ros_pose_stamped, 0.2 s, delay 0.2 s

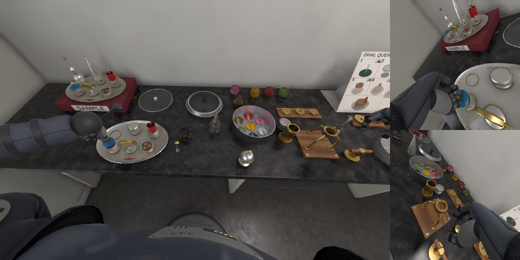R 517 -591 174, 0 0 -100, 82 58 0, 26, tips 15 26 125, 24 68 125, 6 67 126, -10 40 66, -21 39 59. L 391 427 93, 0 0 -100, -48 -88 0, 5, tips 14 -35 125, 24 -57 125, 6 -54 126, -10 -42 57, -22 -41 52. Base. Head 8 54. Camera 123 10 603, 58 8 -81, 14 -99 0
right_pose: {position: {x: 0.5165, y: -0.5912, z: 0.1738}, orientation: {x: 0.461, y: 0.888, z: 0.000, w: 0.000}}
right_gripper: {position: 0.0265}
right_thumb: {thumb_x: 0.0154, thumb_y: 0.0260, thumb_z: 0.1248}
right_index: {index_x: 0.0242, index_y: 0.0676, index_z: 0.1252}
right_middle: {middle_x: 0.0061, middle_y: 0.0673, middle_z: 0.1257}
right_ring: {ring_x: -0.0100, ring_y: 0.0403, ring_z: 0.0661}
right_little: {little_x: -0.0212, little_y: 0.0394, little_z: 0.0592}
left_pose: {position: {x: 0.3909, y: 0.4274, z: 0.0928}, orientation: {x: 0.969, y: -0.247, z: 0.001, w: 0.000}}
left_gripper: {position: 0.0055}
left_thumb: {thumb_x: 0.0144, thumb_y: -0.0347, thumb_z: 0.1245}
left_index: {index_x: 0.0236, index_y: -0.0565, index_z: 0.1254}
left_middle: {middle_x: 0.0059, middle_y: -0.0538, middle_z: 0.1257}
left_ring: {ring_x: -0.0104, ring_y: -0.0423, ring_z: 0.0573}
left_little: {little_x: -0.0216, little_y: -0.0410, little_z: 0.0525}
base: {forward: 0.0000, left: 0.0000, turn_left: 0.000}
head: {pan: 0.141, tilt: 0.941}

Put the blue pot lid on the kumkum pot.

right_pose: {position: {x: 0.5164, y: -0.5915, z: 0.1738}, orientation: {x: 0.461, y: 0.888, z: 0.000, w: 0.000}}
right_thumb: {thumb_x: 0.0154, thumb_y: 0.0252, thumb_z: 0.1248}
right_ring: {ring_x: -0.0101, ring_y: 0.0406, ring_z: 0.0661}
right_little: {little_x: -0.0209, little_y: 0.0393, little_z: 0.0591}
left_pose: {position: {x: 0.3902, y: 0.4289, z: 0.0895}, orientation: {x: 0.969, y: -0.247, z: -0.007, w: 0.017}}
left_gripper: {position: 0.0000}
left_thumb: {thumb_x: 0.0150, thumb_y: -0.0424, thumb_z: 0.1225}
left_index: {index_x: 0.0226, index_y: -0.0519, index_z: 0.1238}
left_middle: {middle_x: 0.0059, middle_y: -0.0512, middle_z: 0.1246}
left_ring: {ring_x: -0.0105, ring_y: -0.0426, ring_z: 0.0569}
left_little: {little_x: -0.0212, little_y: -0.0410, little_z: 0.0525}
